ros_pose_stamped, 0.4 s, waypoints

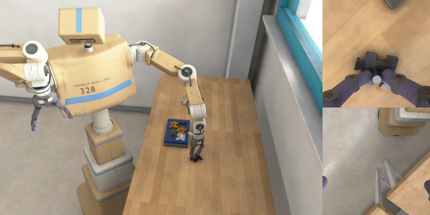R 304 -274 436, 0 0 -100, 0 100 0, 126, tips 0 -74 146, 0 74 147. L 462 363 28, 1 0 -100, -23 97 0, 11, tips 0 15 146, 0 -12 147. Base. Camera 1282 -319 1186, -68 39 -62, 50 86 -1
right_pose: {position: {x: 0.3038, y: -0.2738, z: 0.4361}, orientation: {x: 0.000, y: -1.000, z: 0.000, w: 0.001}}
right_gripper: {position: 0.1261}
right_thumb: {thumb_x: 0.0000, thumb_y: -0.0744, thumb_z: 0.1461}
right_index: {index_x: 0.0000, index_y: 0.0736, index_z: 0.1467}
left_pose: {position: {x: 0.4615, y: 0.3634, z: 0.0282}, orientation: {x: -0.117, y: 0.993, z: -0.001, w: 0.002}}
left_gripper: {position: 0.0113}
left_thumb: {thumb_x: 0.0000, thumb_y: 0.0155, thumb_z: 0.1461}
left_index: {index_x: 0.0000, index_y: -0.0124, index_z: 0.1469}
base: {forward: 0.0000, left: 0.0000, turn_left: 0.000}

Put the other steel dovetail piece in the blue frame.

right_pose: {position: {x: 0.3038, y: -0.2738, z: 0.4362}, orientation: {x: 0.000, y: -1.000, z: 0.000, w: 0.000}}
left_pose: {position: {x: 0.4617, y: 0.3633, z: 0.0284}, orientation: {x: -0.121, y: 0.993, z: 0.000, w: 0.000}}
left_gripper: {position: 0.0000}
left_thumb: {thumb_x: 0.0000, thumb_y: -0.0114, thumb_z: 0.1326}
left_index: {index_x: 0.0000, index_y: 0.0221, index_z: 0.1251}
base: {forward: 0.0004, left: -0.0003, turn_left: 0.000}
